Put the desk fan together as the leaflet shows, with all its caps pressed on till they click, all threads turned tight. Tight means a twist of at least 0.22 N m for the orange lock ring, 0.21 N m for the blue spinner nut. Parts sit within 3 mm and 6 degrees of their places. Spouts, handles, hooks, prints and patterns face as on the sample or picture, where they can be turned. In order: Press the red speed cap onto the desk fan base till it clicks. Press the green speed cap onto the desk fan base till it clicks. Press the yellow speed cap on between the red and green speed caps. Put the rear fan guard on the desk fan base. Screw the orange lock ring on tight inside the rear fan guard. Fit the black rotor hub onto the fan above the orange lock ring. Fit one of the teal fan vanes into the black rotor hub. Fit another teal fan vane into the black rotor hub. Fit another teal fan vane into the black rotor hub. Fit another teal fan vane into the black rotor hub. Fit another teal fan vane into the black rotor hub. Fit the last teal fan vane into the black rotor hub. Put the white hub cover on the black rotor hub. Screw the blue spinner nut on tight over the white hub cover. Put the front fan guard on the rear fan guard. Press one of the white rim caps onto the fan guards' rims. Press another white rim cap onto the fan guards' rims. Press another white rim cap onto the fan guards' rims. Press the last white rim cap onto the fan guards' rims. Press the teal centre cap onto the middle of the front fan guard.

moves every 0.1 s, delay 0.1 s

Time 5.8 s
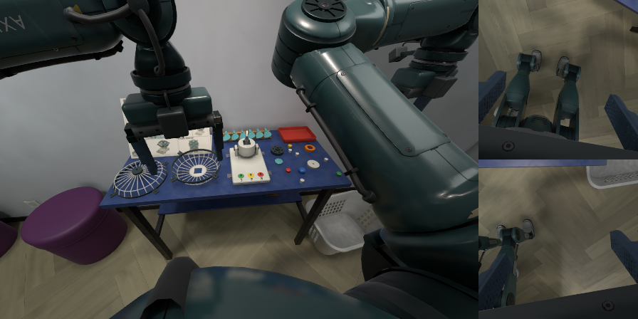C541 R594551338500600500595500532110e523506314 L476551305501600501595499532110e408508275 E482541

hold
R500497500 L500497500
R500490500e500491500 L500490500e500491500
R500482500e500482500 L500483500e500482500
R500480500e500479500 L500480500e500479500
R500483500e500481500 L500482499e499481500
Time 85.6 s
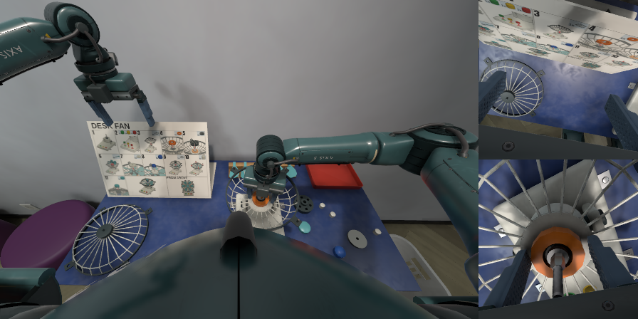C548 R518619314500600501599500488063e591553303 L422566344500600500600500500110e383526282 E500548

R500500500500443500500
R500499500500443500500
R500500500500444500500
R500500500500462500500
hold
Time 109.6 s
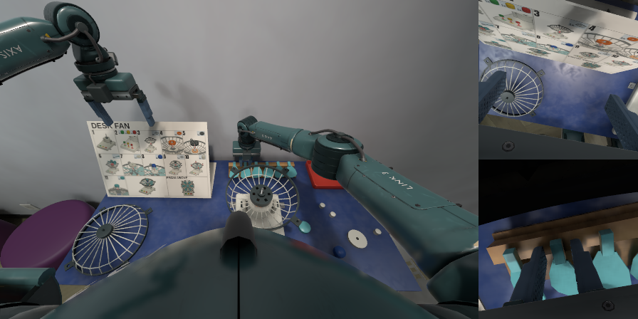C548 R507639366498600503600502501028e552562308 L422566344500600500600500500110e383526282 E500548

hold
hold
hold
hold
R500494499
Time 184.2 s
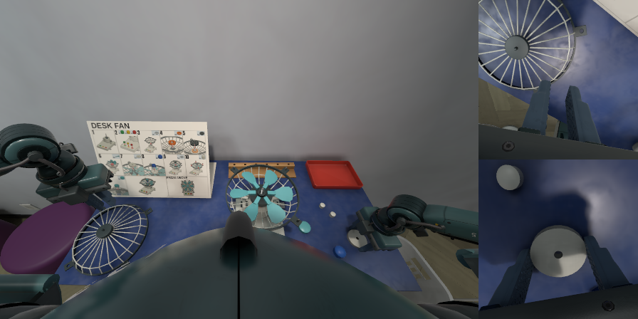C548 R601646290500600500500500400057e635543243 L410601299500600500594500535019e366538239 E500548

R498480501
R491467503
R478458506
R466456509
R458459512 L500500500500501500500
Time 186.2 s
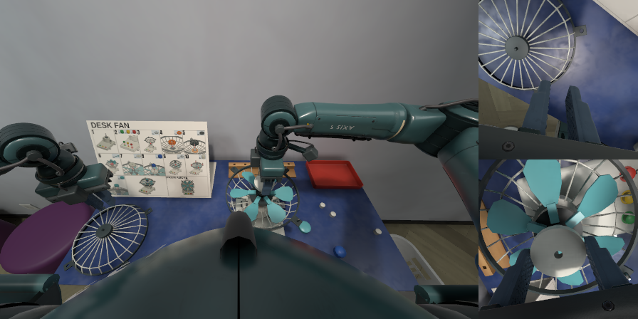C548 R518597313500600499498499400057e593542304 L410600299500600500594500534019e366538239 E500548

hold
R500501500
R500500500
hold
R500501500
R500502500
R500503500
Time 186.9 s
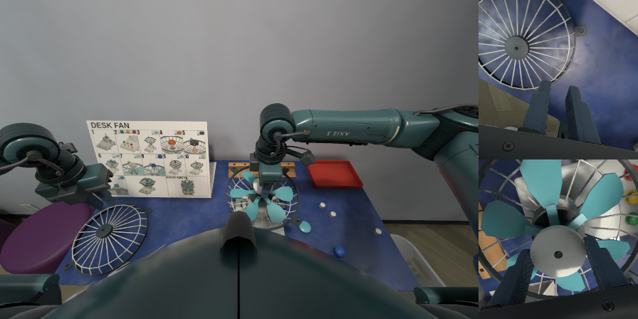C548 R518600313500600500499500400057e593544303 L410600299500600500594500534019e366538239 E500548

R500503500
hold
hold
R500500500
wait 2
R500501500500501499500
hold
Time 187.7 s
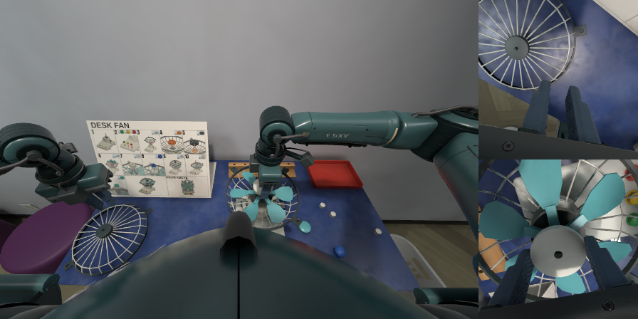C548 R518601313500600500499500400057e593545303 L410600299500600500594500534019e366538239 E500548

R500503500
R500505500
R500505500
R500505500
R500506500
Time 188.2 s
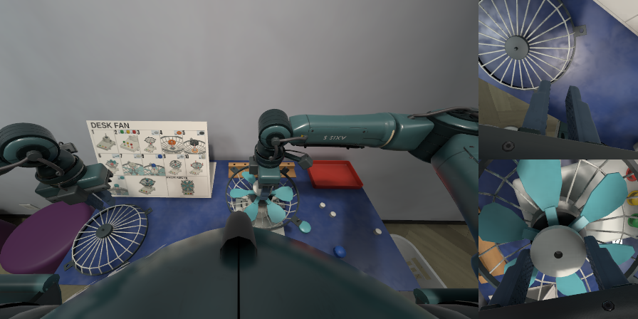C548 R518603313500600500498500400057e592545304 L410600299500600500594500534019e366538239 E500548

R500506500
R500506500
R500505500
R500505500
R500505500
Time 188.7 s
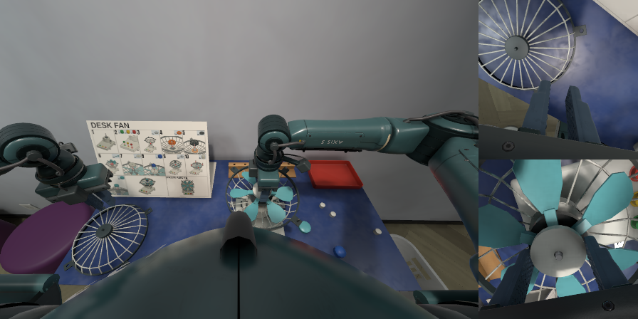C548 R518606313501600500498500400057e592547303 L410600299500600500594500534019e366538239 E500548

hold
hold
hold
R500500500500500500515
hold
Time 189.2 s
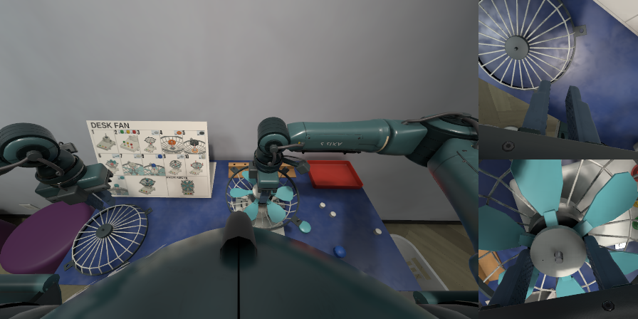C548 R518608313500600500498500400057e592548303 L410600299500600500594500534019e366538239 E500548

hold
hold
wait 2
R500499500
R500490500
R501479499500499500500
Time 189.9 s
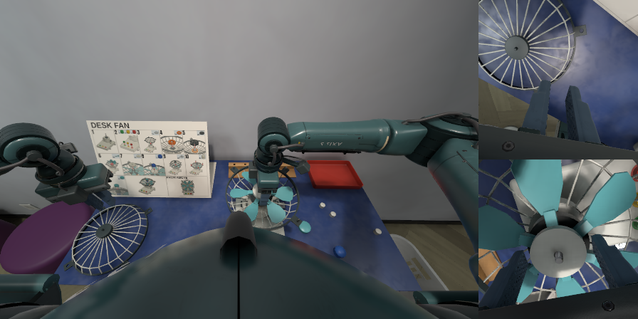C548 R518608313500600500498500400072e592548303 L410600299500600500594500534019e366538239 E500548

R510473496500495501500
R521473492500490502500
R535481486500483503500
R547491480499476503500
R552502477499473503500
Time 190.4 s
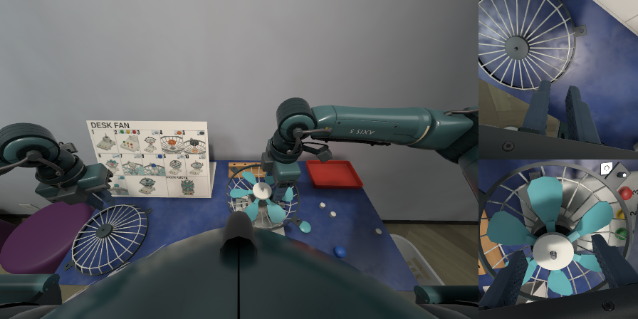C548 R527595310498600500514500401072e603542298 L410600299500600500594500534019e366538239 E500548

R552511476498473503500 L500500500
R550520476498473503500
R547526477498472502500e533501446
R544532477498473501500e525499450
R541536477499474501500
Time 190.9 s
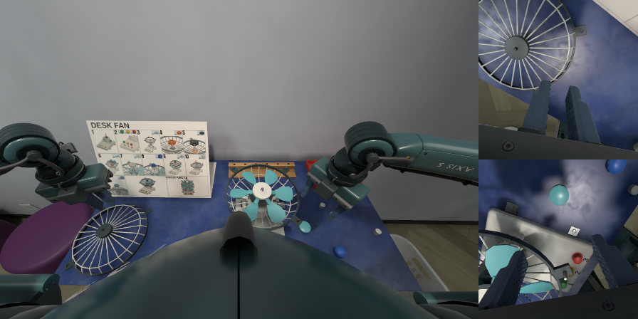C548 R555603297493600495561500421072e627543269 L410600299500600500594500534019e366538239 E500548

R538539476499474502500
R534541476498475502500
R529539479498478501500
R524534482499481500500
R518525487499486500500
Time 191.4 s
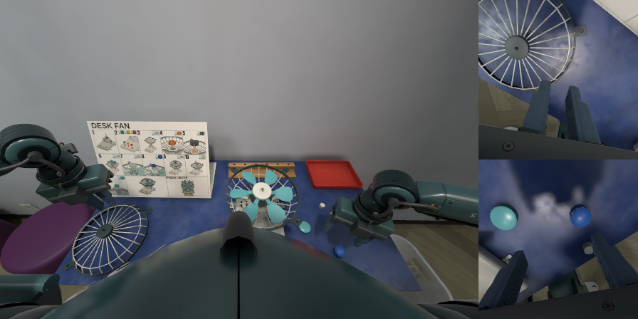C548 R575625284494599489590500457072e634543248 L410601299500600500594500534019e366538239 E500548

R513516491499491500500
R507508496500495500500
R502503499
hold
hold
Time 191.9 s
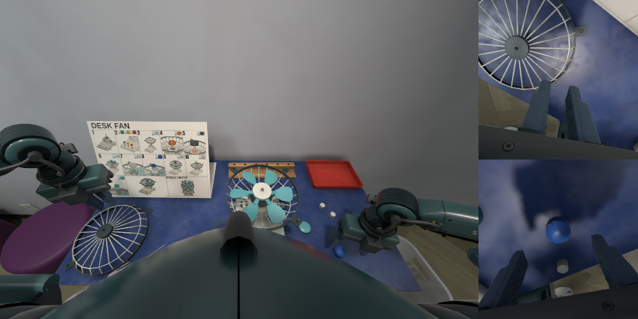C548 R581633280496599487596500472072e635543245 L410601299500600500594500534019e366538239 E500548

R500507499499508500479
R500515499499516500500
R500518499500514500500
R500517499500509500500
R500517500
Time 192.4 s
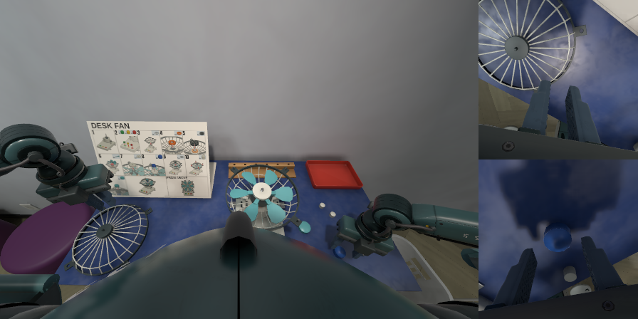C548 R581639280494599487590500455051e634544246 L410601299500600500594500534019e366538239 E500548

R500516500500501500500
R500510500
hold
hold
hold
R500499500500500500460
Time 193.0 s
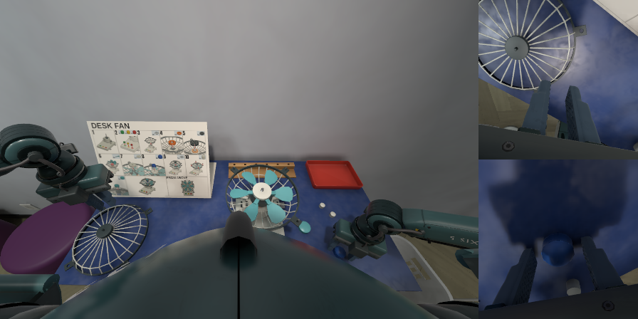C548 R581645280494599487588500453051e634547249 L410601299500600500594500534019e366538239 E500548

R500500500500500500460
R500500501500500500460
R500500500500500500464
R500500500
hold
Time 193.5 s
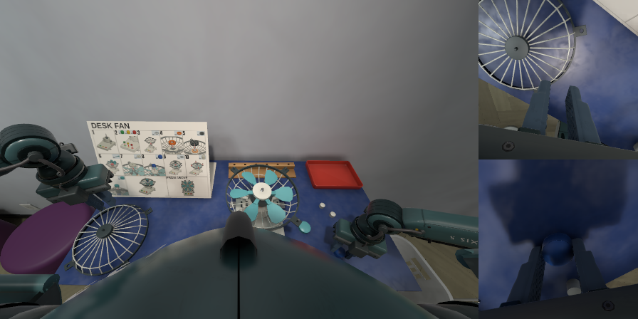C548 R581644280494599487588500453031e633547249 L410601299500600500594500534019e366538239 E500548

R500493500
R499480501
R493465505500495500500
R483454511500488500500
R474450517500483500500
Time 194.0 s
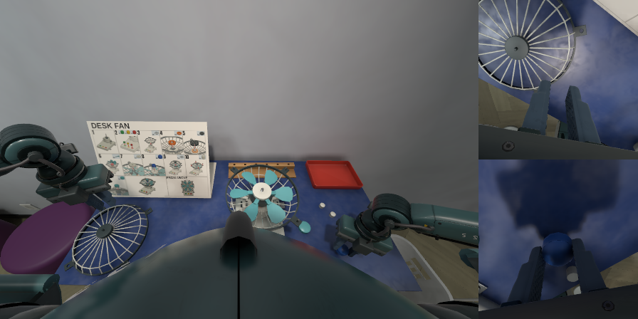C548 R580636281494599488590500456031e634544246 L410601299500600500594500534019e366538239 E500548

R467452521499478500500e492500537
R463455524499475499500
R460458525500474499500
R457462525500473500500
R454465526500473500500
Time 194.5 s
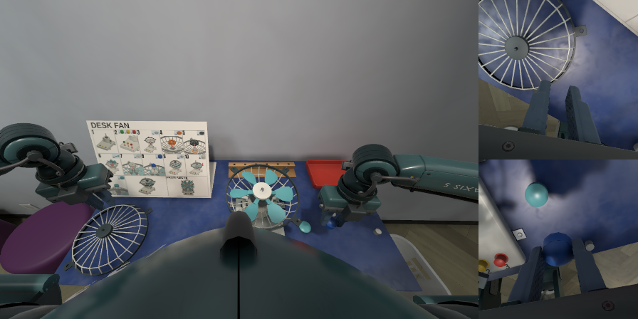C548 R562610292500599486600499496031e628543267 L410600299500600500594500534019e366538239 E500548

R452468527500473500500
R450472526500472501500
R448477525500473501500e449488546
R448483524500474500500
R454494520500477500500
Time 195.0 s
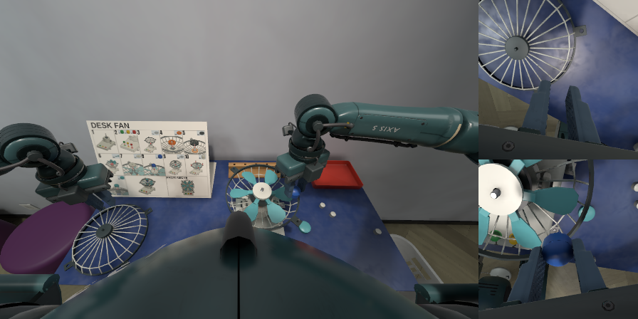C548 R534593306507599487588500547031e604539297 L410600299500600500594500534019e366538239 E500548

R465509515501482501500
R480519509501489501500
R492521504
R499516501
hold
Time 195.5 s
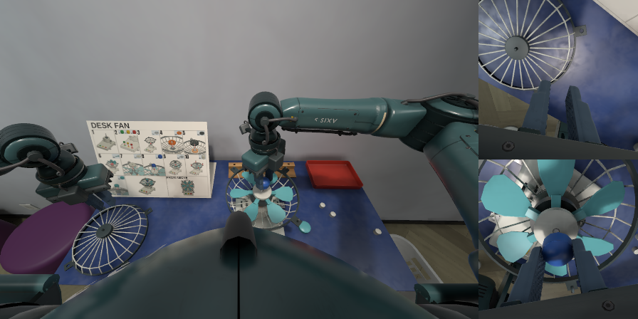C548 R518597313510599490572499570031e587541306 L410600299500600500594500534019e366538239 E500548

hold
R500500500
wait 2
R499502499
R499503499
R499503499
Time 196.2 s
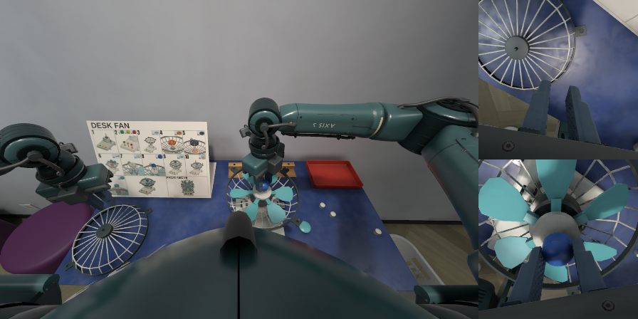C548 R518599313510599490572500569031e587542306 L410600299500600500594500534019e366538239 E500548

hold
hold
hold
R500501500
R501502500501500500500
R501503500
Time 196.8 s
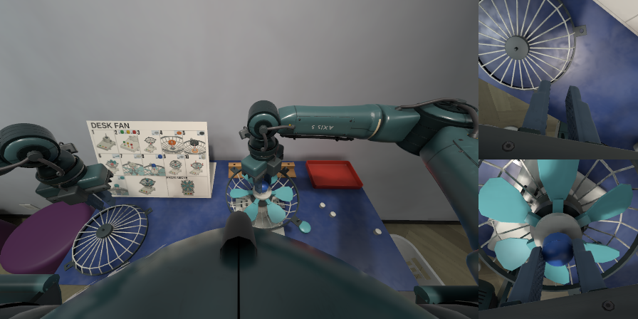C548 R518600313510599491572499569031e587543306 L410600299500600500594500534019e366538239 E500548

R500505500
R500506500
R500506500
R500504500
R500502500
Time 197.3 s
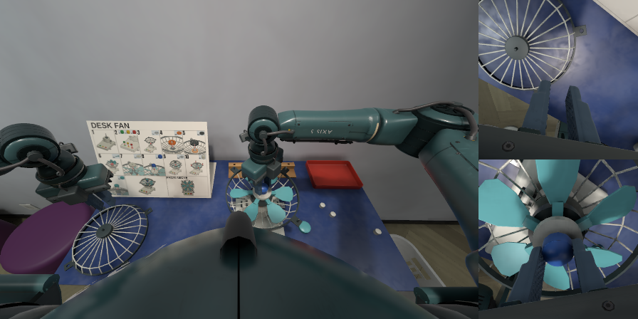C548 R518603313510599491572499569031e587544306 L410600299500600500594500534019e366538239 E500548

R500500500
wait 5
R500500500500500500512
hold
hold
hold
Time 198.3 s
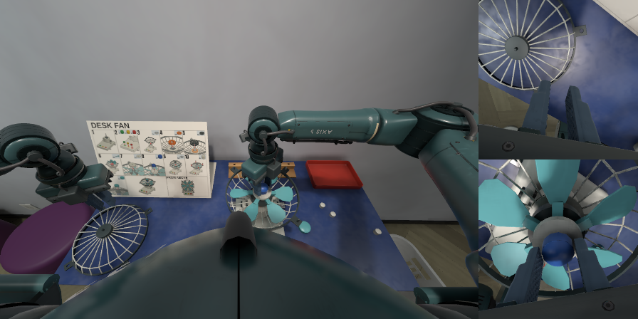C548 R518603313510599491572499569041e587544306 L410600299500600500594500534019e366538239 E500548

R500500500501500501500
R500499500503500503500
R499499501504500504500
R499500501504500505500
R500501500503500505500
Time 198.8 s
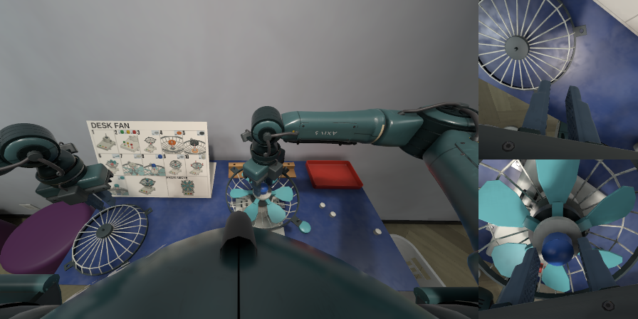C548 R518603313506600495572499569043e589544305 L410600299500600500594500534019e366538239 E500548

R500502500503500504500
R499502501503500503500
hold
R500501500
hold
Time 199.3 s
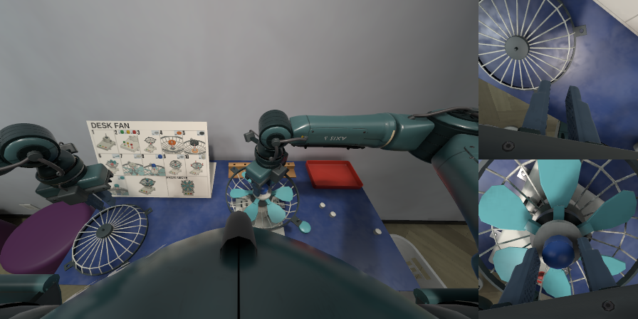C548 R518603313500600500572500569043e592545303 L410600299500600500594500534019e366538239 E500548

hold
R500500500500500500460
R500500500500500500460
R500500500500500500461
hold
hold
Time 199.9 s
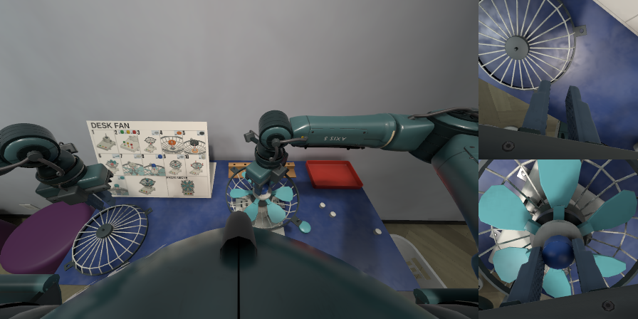C548 R518604313500600500572500569031e592545303 L410600299500600500594500534019e366538239 E500548

hold
R500500500500510500500
R500500500500532500500
R500500500500549500500
R500500500500554500500
R500500500500554500500
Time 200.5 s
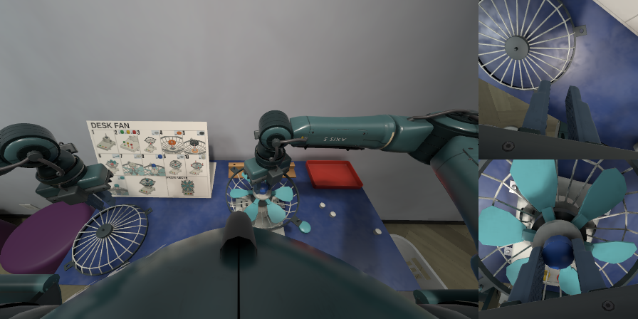C548 R518604313500600500594500533031e593547303 L410600299500600500594500534019e366538239 E500548

R500500500500555499500
R500500500500555499500
R500500500500555499500
R500500500500555499500
R500500500500555499500
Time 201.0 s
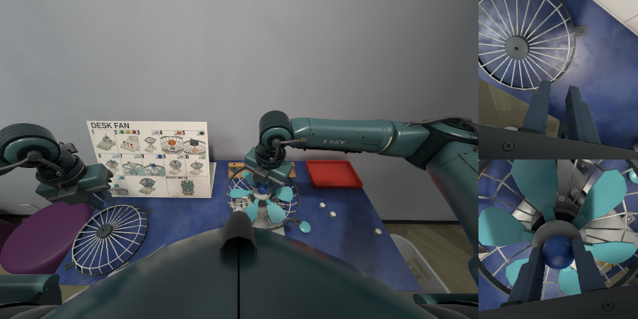C548 R518604313500600500576501435031e593550303 L410600299500600500594500534019e366538239 E500548

R500500500500555499500
R500500500500555499500
R500500500499555499500
R499500500499554499500
R499500500499555500500e499503500
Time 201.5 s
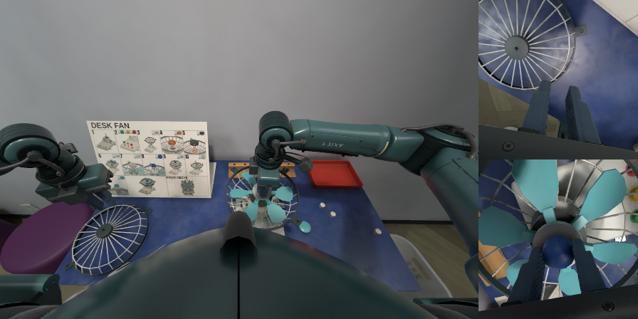C548 R518604313500600501482501402031e592553302 L410600299500600500594500534019e366538239 E500548

R499500500500555500500
R499500500500555500500
R500500501500555500500
R500500501500555500500
R500500501500555500500
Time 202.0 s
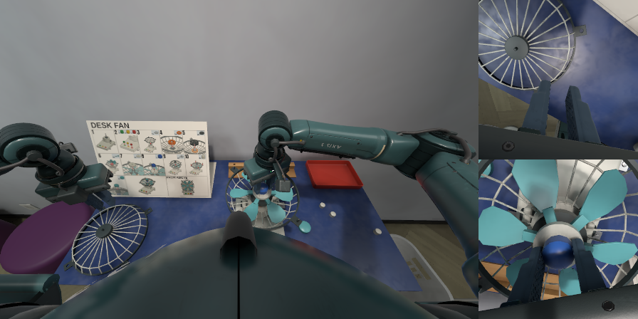C548 R518604313500600500406500466031e592556302 L410600299500600500594500534019e366538239 E500548

R500500501500555500500
R500500501500555500500
R500500501500555500500
R500500501500555500500
R500500501500544500500
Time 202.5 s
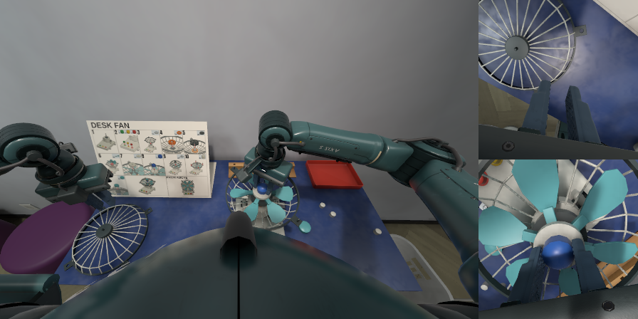C548 R518604313500600500424500565031e591561300 L410600299500600500594500534019e366538239 E500548

R500500501500522500500
R500500501500506500500
R500500500500501500500
hold
hold
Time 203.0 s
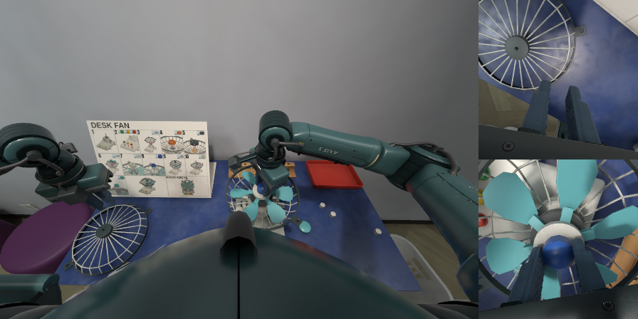C548 R518604313500600500456500590031e591563300 L410600299500600500594500534019e366538239 E500548

R500500501500500500511
hold
R500500500
hold
R500500499500488500500
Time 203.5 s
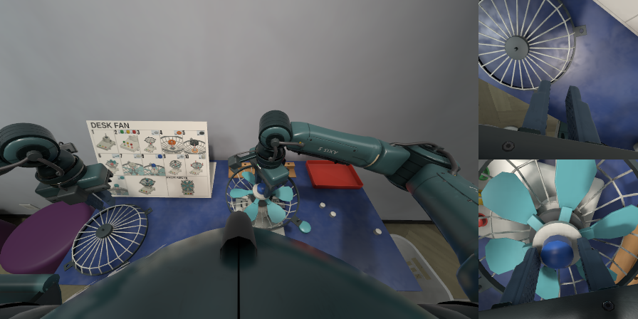C548 R518604313500600500456500590042e591563300 L410600299500600500594500534019e366538239 E500548

R500500500500466500500
R500500500500449500500
R500500500500444500500
R500500500500443500500
R500500500500443500500
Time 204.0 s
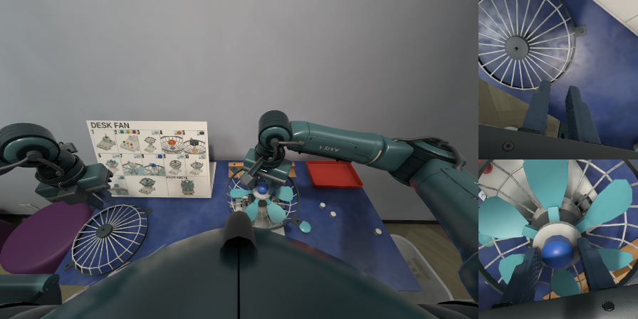C548 R518604313500600500406500533042e591560301 L410600299500600500594500534019e366538239 E500548

R501500500500443500500
R501500500500443500500
R500500500500443500500
R500500500500443500500
R500500500499443501500
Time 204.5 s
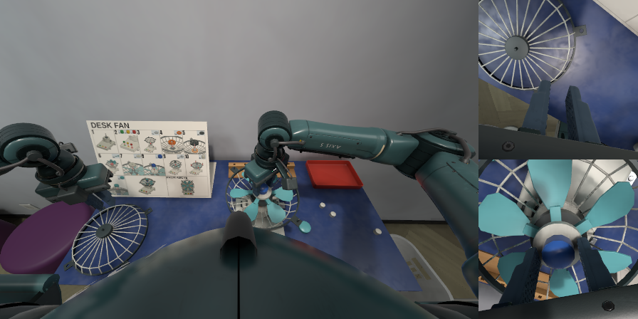C548 R518604313501600500427501432042e592556302 L410600299500600500594500534019e366538239 E500548

R500500500499443501500e502490501
R500500500500443500500
R500500500500443500500
R500500500500443500500
R500500500500442501500
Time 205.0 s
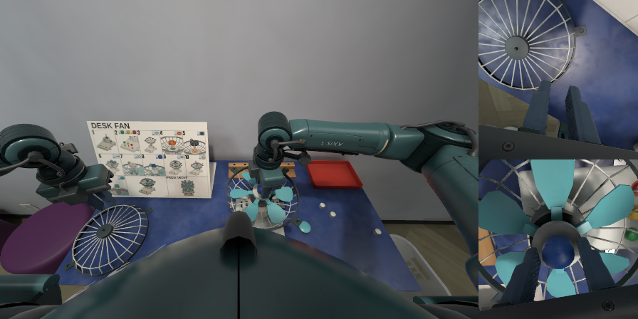C548 R518604313501600500527500404042e592552303 L410601299500600500594500534019e366538239 E500548

R500500500500442501500
R500500500500443500500
R500500500500443500500
R500500500500443500500
R500500500500443500500
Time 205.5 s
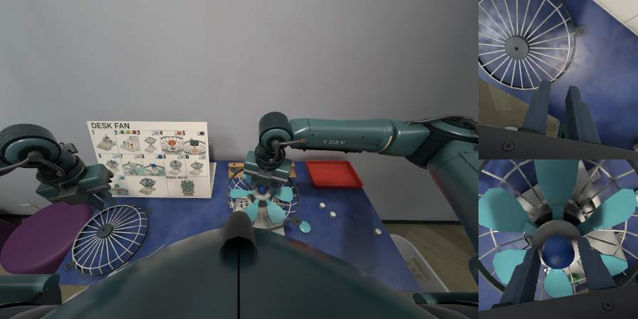C548 R518604313500600501598500480042e593549303 L410601299500600500594500534019e366538239 E500548

R500500500500443500500
R500500500500443500500
R500500500500443500500
R500500500500454500500
R500500500500477500500
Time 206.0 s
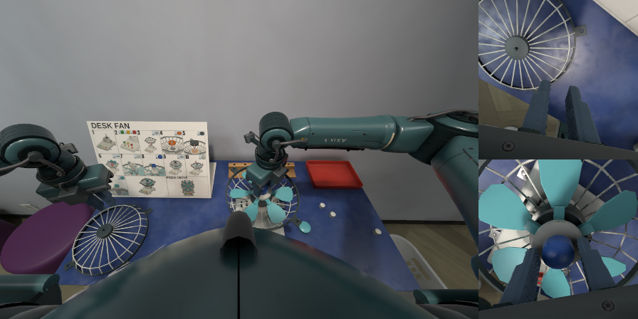C548 R518604313500600501565500576042e593546303 L410601299500600500594500534019e366538239 E500548

hold
hold
R500500500500500500460
R500500500500500500460
R500500500500500500460
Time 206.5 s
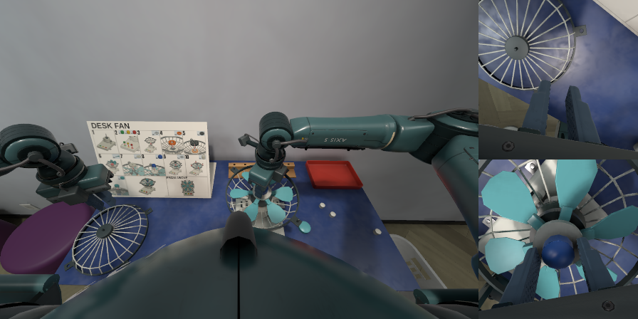C548 R518604313500600500555500583037e593546303 L410601299500600500594500534019e366538239 E500548

R500500500500500500467
R500500500500503500500
R500500500500522500500
R500500500500544500500
R500500500500555500500e499502500
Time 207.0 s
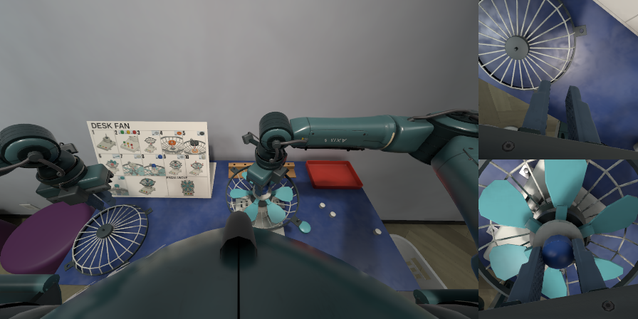C548 R518604313500600501573500568031e593546303 L410601299500600500594500534019e366538239 E500548

R500500500500557500500
R500500500500557500500
R500500500500557500500
R500500500500557500500
R500500500500557500500
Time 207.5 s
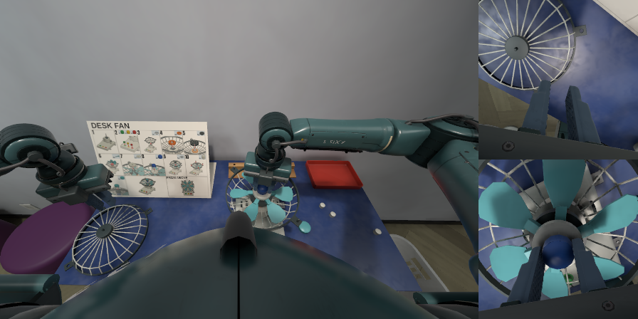C548 R518604313500600501594500467031e593548303 L410600299500600500594500534019e366538239 E500548

R500500500500558500500
R500500500500558500500
R500500500500557500500
R500500500500557500500e499503500
R500500500500557500500
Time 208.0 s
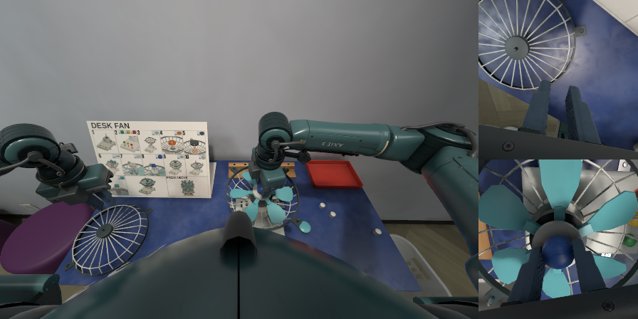C548 R518604313500600501514501401031e592552302 L410600299500600500594500534019e366538239 E500548

R500500500500557500500
R500500500500557500500
R500500500500558500500
R500500500499558500500
R500500500499557500500
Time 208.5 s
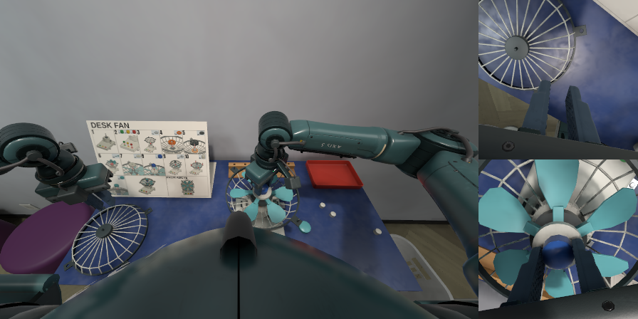C548 R518604313500600500419500442031e592555302 L410600299500600500594500534019e366538239 E500548

R500500500500557500500
R500500500500557500500
R500500500500557500500
R500500500500557500500
R500500500500557500500
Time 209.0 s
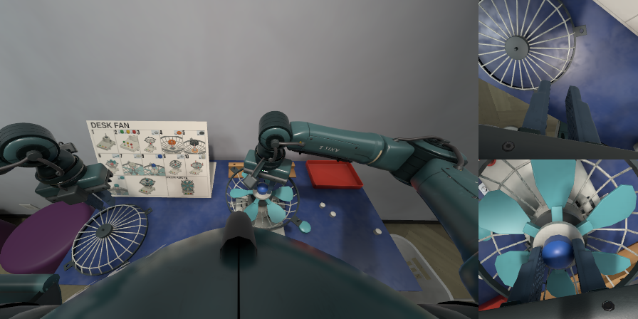C548 R518604313500600500411500545031e591560301 L410600299500600500594500534019e366538239 E500548

R499500500500554500500
R499500500500535500500
R499500500500513500500
hold
hold
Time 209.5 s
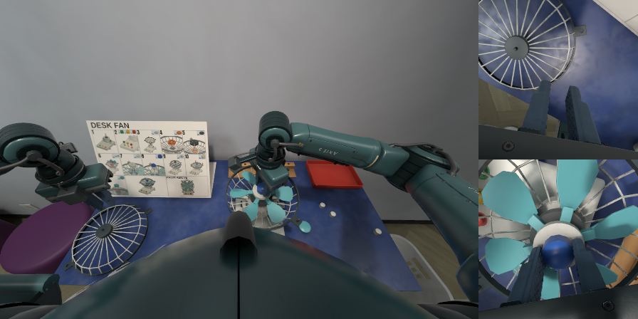C548 R518604313500600500456500590031e591563300 L410600299500600500594500534019e366538239 E500548

R499500500500500500511
hold
R500500500
hold
R501500500500497500500
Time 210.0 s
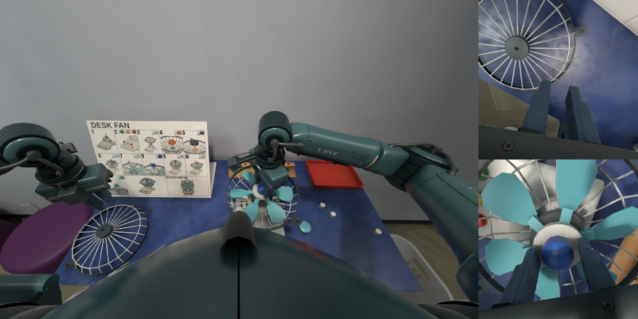C548 R518604313500600500456500590042e591563300 L410600299500600500594500534019e366538239 E500548

R500500500500478500500
R500500500500456500500e502489503
R500500500500445500500
R500500500500443500500
R500500500499443500500
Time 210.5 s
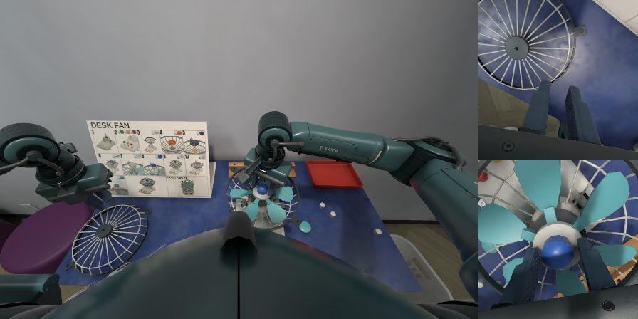C548 R518604313500600500410500543042e591560301 L410600299500600500594500534019e366538239 E500548

R501500500499443500500
R500500500500443501500
R500500500500443501500
R501500500500443500500
R500500500500443500500
